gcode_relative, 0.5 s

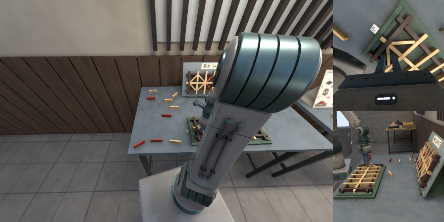R 308 -188 65, 0 0 -100, 53 -85 0, 18. Base. Camera -1 128 622, 66 -19 -73, -28 -96 0

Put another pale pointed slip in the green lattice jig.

G91 G1 X95.9 Y30.9 Z8.2 A-0.2 B0.0 C14.8 S24.8
